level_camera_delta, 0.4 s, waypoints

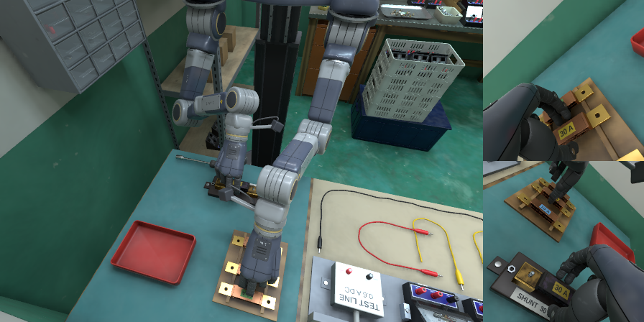R -16 583 405, 0 100 0, -26 0 -97, 38, tips 15 20 125, 24 73 126, 6 73 125, -10 40 66, -22 39 60. L 22 599 163, 0 100 -1, 29 1 96, 31, tips 15 -23 124, 23 -71 125, 6 -68 125, -10 -40 66, -21 -39 59. Base. Camera 633, 0 77 64, 100 0 0

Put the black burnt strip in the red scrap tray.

R500500500500500500488t500506499i500494499m500496500r500500500l500500500 L501503500501500500493t500495500i500505500m500502501r500500499l500500500 B500500500
